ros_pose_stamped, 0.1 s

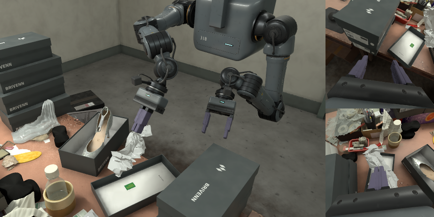R 678 105 239, 63 2 -78, 4 -100 0, 2. L 437 244 169, 67 23 -71, 33 -94 0, 67. Base. Camera 1142 624 729, -64 -57 -51, -68 74 2
right_pose: {position: {x: 0.6779, y: 0.1051, z: 0.2387}, orientation: {x: -0.942, y: -0.021, z: -0.335, w: 0.006}}
right_gripper: {position: 0.0019}
left_pose: {position: {x: 0.4369, y: 0.2438, z: 0.1694}, orientation: {x: -0.911, y: -0.155, z: -0.377, w: 0.063}}
left_gripper: {position: 0.0670}
base: {forward: 0.0000, left: 0.0000, turn_left: 0.000}

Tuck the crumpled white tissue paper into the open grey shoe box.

right_pose: {position: {x: 0.6778, y: 0.0801, z: 0.2389}, orientation: {x: -0.946, y: -0.033, z: -0.323, w: 0.011}}
right_gripper: {position: 0.0005}
left_pose: {position: {x: 0.4422, y: 0.2365, z: 0.1684}, orientation: {x: -0.911, y: -0.155, z: -0.377, w: 0.063}}
left_gripper: {position: 0.0640}
base: {forward: 0.0000, left: 0.0001, turn_left: 0.000}
